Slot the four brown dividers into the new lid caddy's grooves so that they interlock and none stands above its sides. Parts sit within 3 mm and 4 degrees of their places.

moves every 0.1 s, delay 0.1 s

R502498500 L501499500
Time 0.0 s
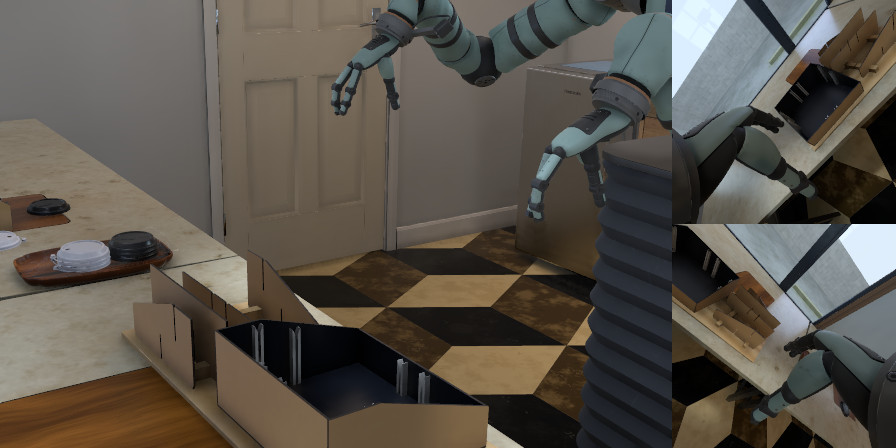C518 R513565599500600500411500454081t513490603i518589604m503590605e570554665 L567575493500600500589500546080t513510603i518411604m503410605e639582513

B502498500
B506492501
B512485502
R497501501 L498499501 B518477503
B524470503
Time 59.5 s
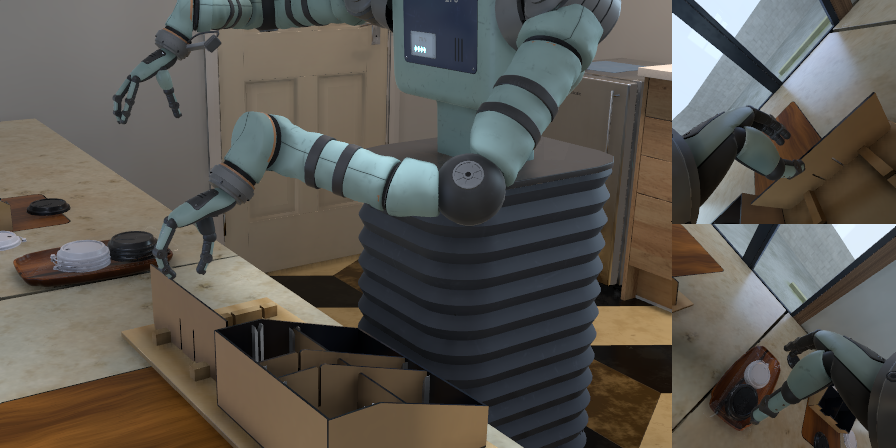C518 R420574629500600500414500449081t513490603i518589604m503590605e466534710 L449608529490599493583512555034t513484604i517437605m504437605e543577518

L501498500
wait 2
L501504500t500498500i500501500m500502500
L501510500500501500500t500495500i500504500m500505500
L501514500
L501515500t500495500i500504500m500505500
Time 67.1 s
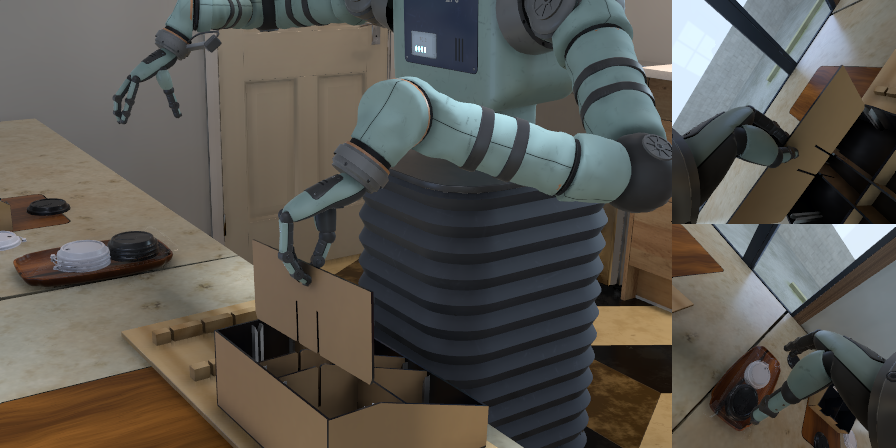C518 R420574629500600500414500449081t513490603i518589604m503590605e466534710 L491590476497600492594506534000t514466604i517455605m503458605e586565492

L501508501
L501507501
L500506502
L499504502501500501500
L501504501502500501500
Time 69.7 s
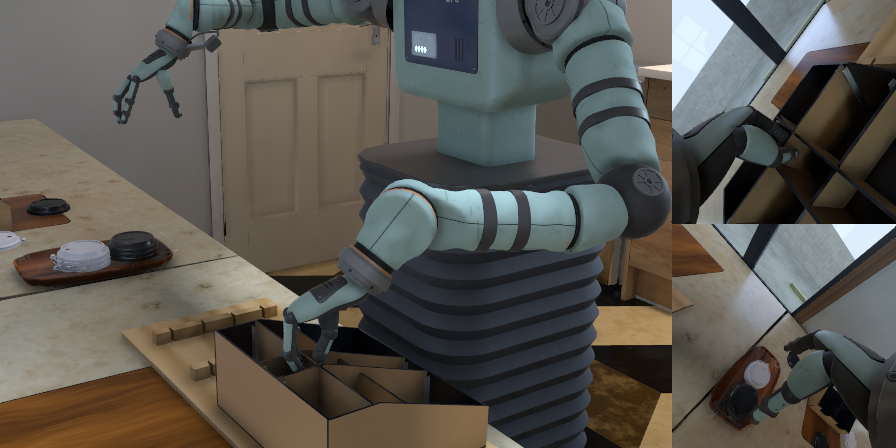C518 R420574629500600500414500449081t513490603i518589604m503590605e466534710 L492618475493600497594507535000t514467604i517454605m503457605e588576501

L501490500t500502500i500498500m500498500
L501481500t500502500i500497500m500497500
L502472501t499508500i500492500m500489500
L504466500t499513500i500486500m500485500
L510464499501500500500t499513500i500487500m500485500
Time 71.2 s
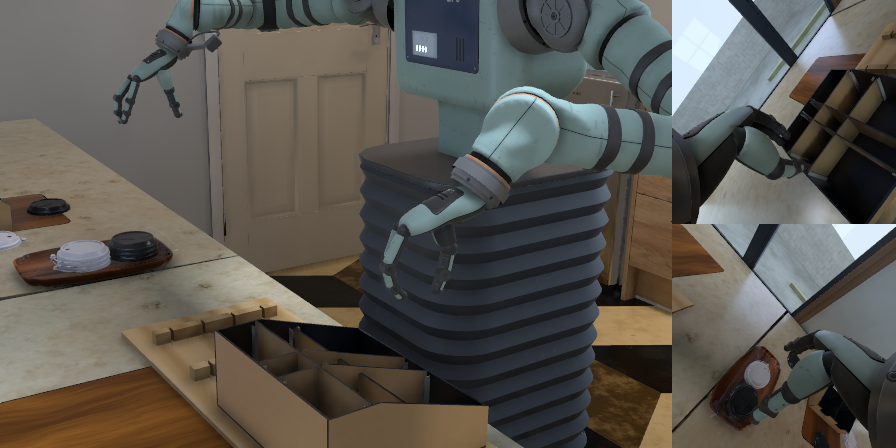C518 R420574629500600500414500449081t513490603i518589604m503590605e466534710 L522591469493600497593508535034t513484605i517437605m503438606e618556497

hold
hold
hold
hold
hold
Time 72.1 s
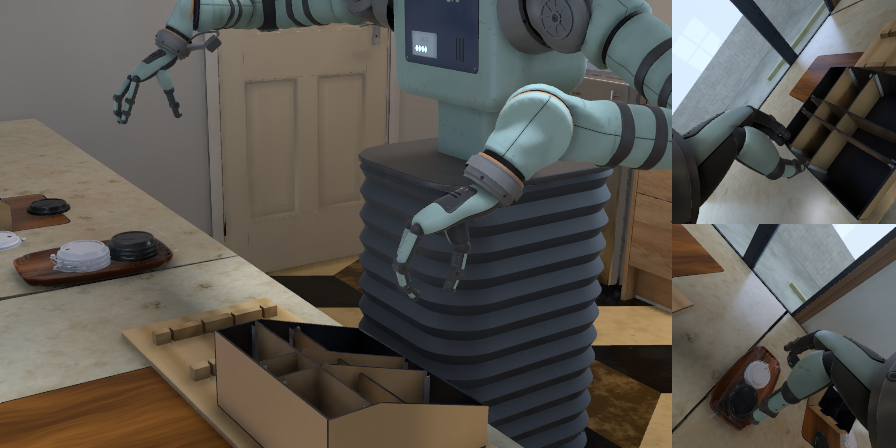C518 R420574629500600500414500449081t513490603i518589604m503590605e466534710 L525590469493600497593507535034t513484605i517437605m503438606e620555498

done
